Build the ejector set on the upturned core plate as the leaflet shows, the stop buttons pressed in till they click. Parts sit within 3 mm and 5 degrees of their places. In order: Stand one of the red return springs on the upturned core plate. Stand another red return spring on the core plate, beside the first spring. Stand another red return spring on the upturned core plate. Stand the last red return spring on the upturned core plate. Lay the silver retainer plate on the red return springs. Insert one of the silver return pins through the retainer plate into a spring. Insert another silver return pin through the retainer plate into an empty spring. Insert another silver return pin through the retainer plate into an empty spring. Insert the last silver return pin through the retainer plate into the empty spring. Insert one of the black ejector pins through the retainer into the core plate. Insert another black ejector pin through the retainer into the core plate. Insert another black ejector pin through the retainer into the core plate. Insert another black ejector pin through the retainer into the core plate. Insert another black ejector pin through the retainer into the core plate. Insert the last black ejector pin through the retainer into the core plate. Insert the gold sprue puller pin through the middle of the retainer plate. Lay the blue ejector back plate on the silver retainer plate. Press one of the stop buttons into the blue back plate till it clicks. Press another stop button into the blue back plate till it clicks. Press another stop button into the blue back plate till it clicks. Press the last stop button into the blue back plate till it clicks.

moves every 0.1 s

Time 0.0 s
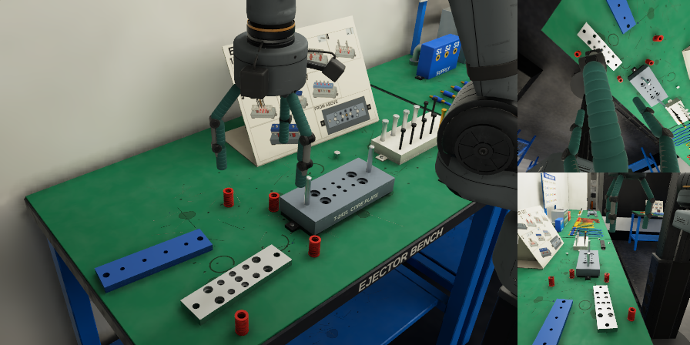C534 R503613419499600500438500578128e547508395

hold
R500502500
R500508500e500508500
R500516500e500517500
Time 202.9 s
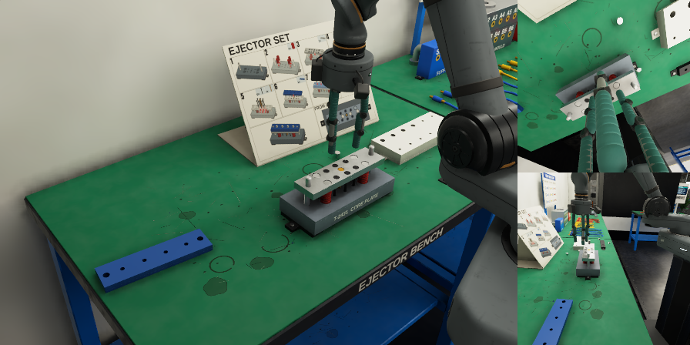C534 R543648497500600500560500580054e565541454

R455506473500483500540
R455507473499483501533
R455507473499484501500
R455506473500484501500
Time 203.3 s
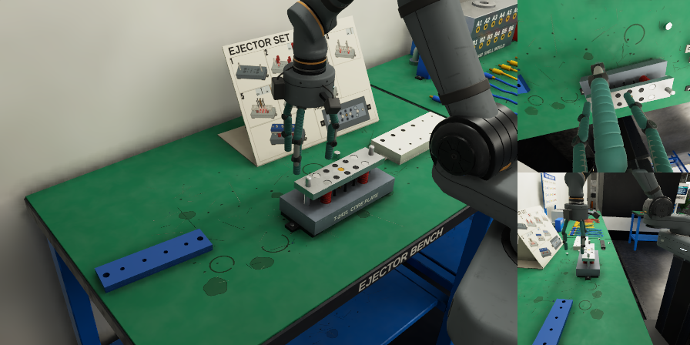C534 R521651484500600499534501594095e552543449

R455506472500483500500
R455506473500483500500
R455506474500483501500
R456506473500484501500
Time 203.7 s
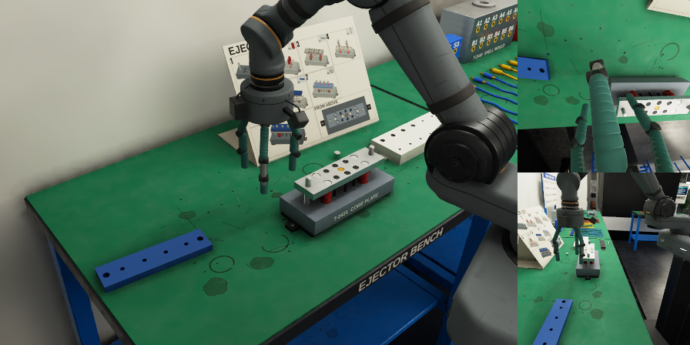C534 R501654472501600500509500600101e539547443

R456507473500484501500
R455507473500483501500
R455507473500483501500
R455506473500484501500
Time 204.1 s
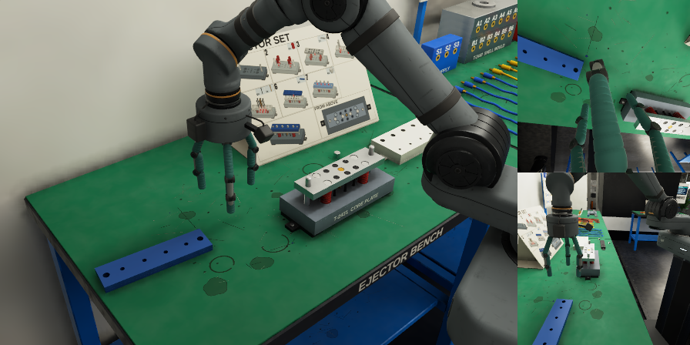C534 R481657461501600499483501599101e526555437

R455506473500483501500
R455507474501483501500
R456510474501484501500
R459512476500485501500
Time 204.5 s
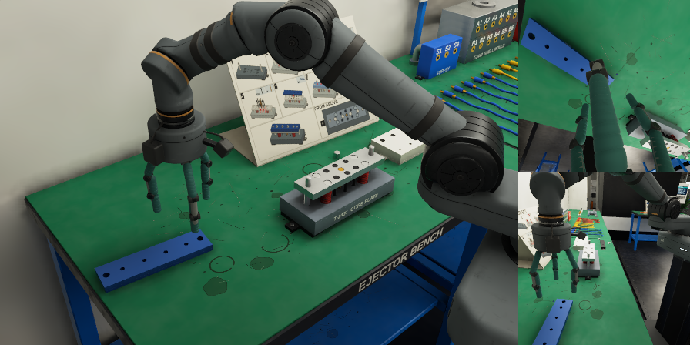C534 R462660449501600500459500591101e513566430

R468515482500489501500
R478517488500493501500
R489513495500496501500
R496507499
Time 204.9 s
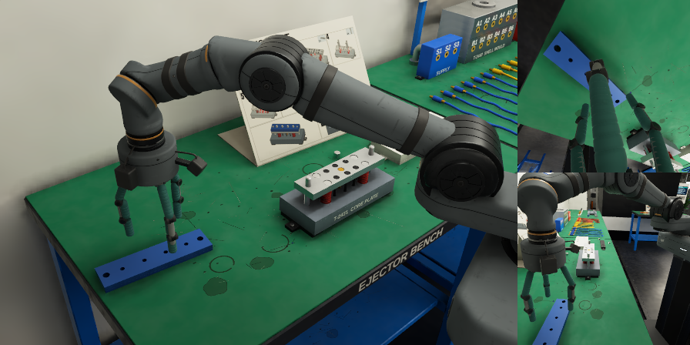C534 R452667443501600500448501585101e506578426

R499502501
hold
hold
hold
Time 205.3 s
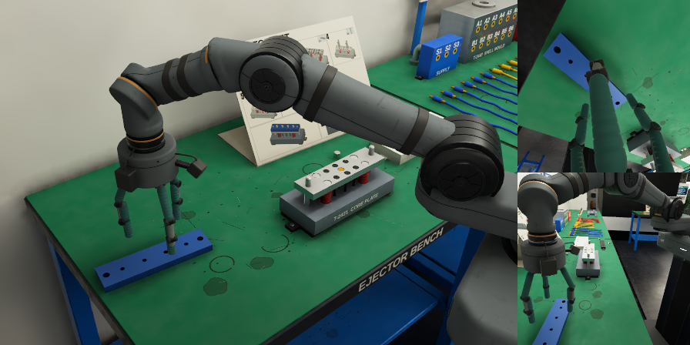C534 R451667443500600500448500585101e506578426

hold
R500502501
R501505501
R502512500
R503517500
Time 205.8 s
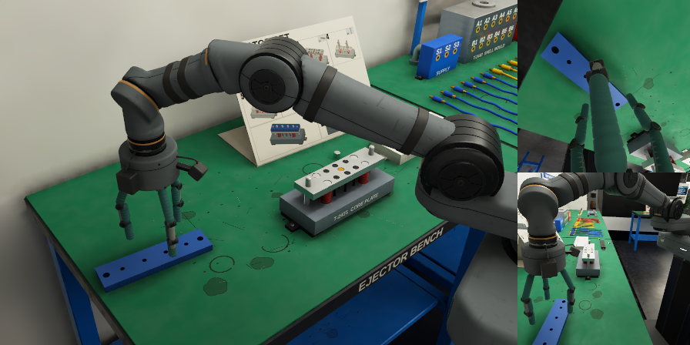C534 R452670443500600500448500585101e505579426

R502519500
R501518500500500501496
R501512499
R500505499500500500472
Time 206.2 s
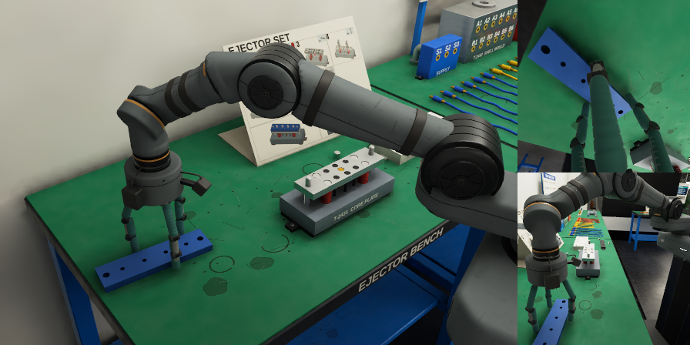C534 R453677443500600500448500585097e505581427

R500502500
hold
R499501500
hold
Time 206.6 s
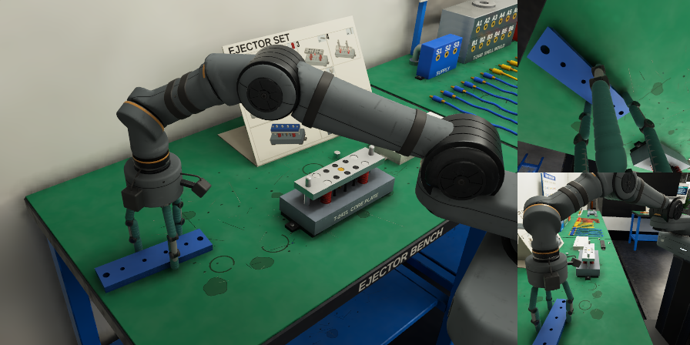C534 R453678443500600500448500585083e505582427

hold
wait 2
R499498500
R500493500
R500480501
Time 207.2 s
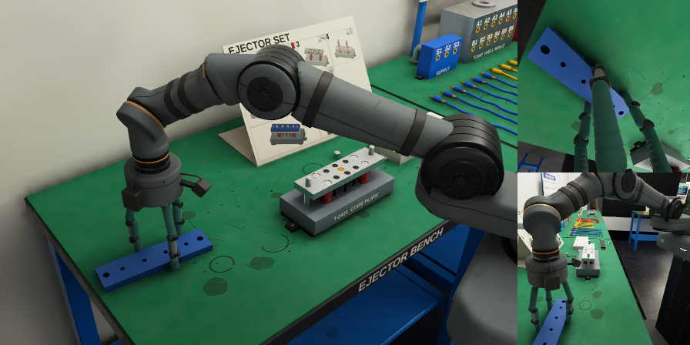C534 R453678443500600500448500585082e505582427

R502464502
R508451506
R517444511499499502500
R527451521
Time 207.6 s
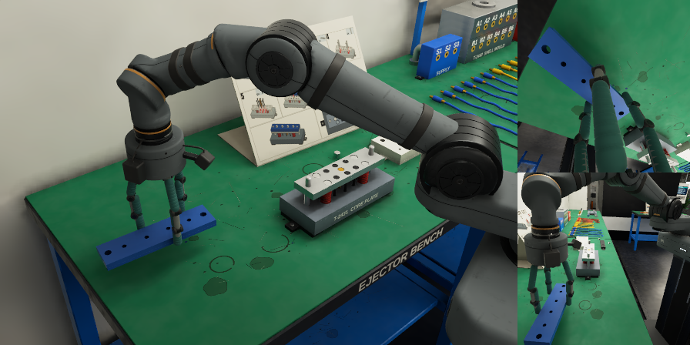C534 R456661445500600501447499585082e510570427

R536463527499499501500
R542474531499499500500
R544479532498498500500
R545482532498498500500
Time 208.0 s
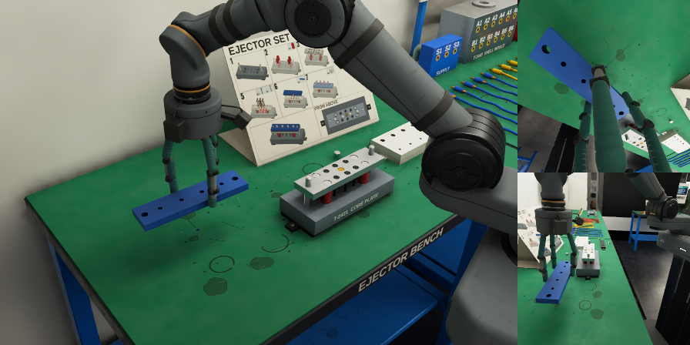C534 R473650458500600501444499583082e524556435

R545483532499498500500
R545484532
R545484532499498500500
R545483532499498500500
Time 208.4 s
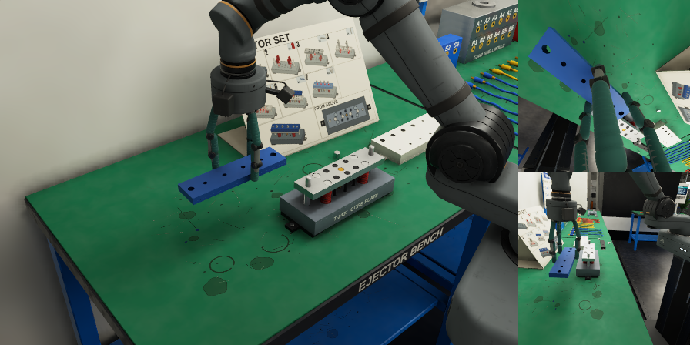C534 R492645472500600501441499581082e538548442

R545483532499499500500
R545484532499499500500
R544486531499498500500
R541491529
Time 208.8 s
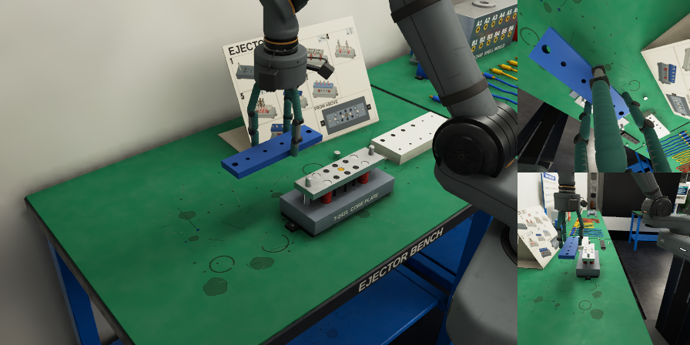C534 R512640486500600501439499579082e552544448

R535498524499499500500
R523506515
R511512507
R503510501
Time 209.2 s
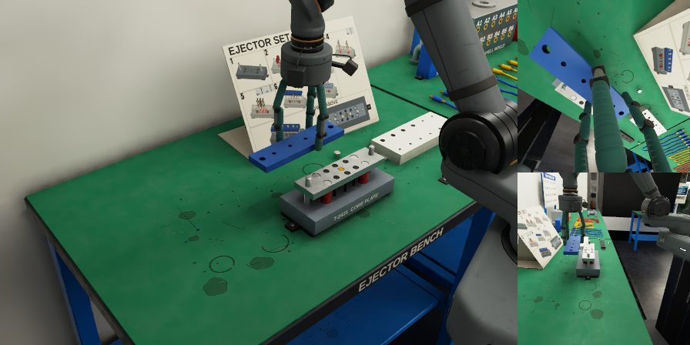C534 R523644494500600501438499578082e557544453

R501504499
hold
hold
hold
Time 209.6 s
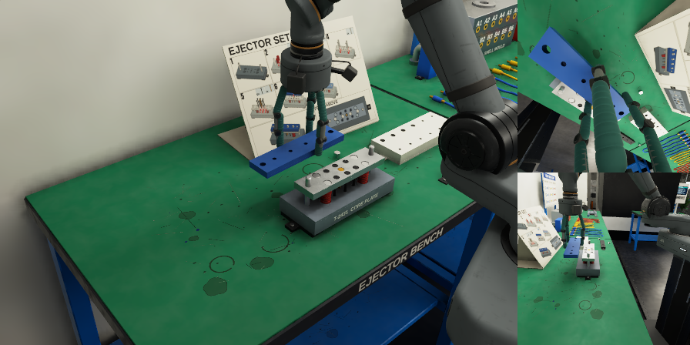C534 R523647494501600501438500578082e556545454

R500496498498500501500
hold
R501495499
hold
